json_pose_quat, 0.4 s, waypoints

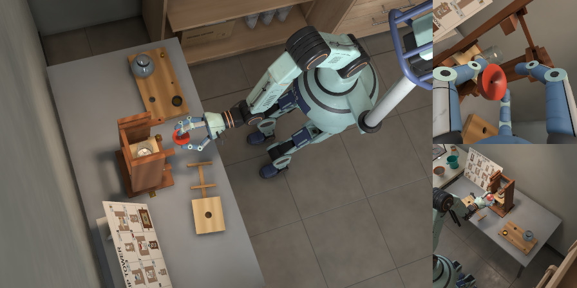R 603 82 297, 98 0 -18, 9 -87 49, 54, tips 0 -39 146, 22 13 144, -34 20 147. Base. Camera 904 598 1945, -23 -26 -94, -94 32 14
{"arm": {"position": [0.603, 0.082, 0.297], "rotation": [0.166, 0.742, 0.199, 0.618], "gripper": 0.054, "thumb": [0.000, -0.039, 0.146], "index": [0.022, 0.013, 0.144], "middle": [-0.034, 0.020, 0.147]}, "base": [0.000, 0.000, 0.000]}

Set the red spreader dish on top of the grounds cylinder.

{"arm": {"position": [0.656, 0.083, 0.294], "rotation": [0.167, 0.740, 0.198, 0.621], "gripper": 0.039, "thumb": [0.000, -0.029, 0.144], "index": [0.022, 0.013, 0.143], "middle": [-0.025, 0.008, 0.144]}}
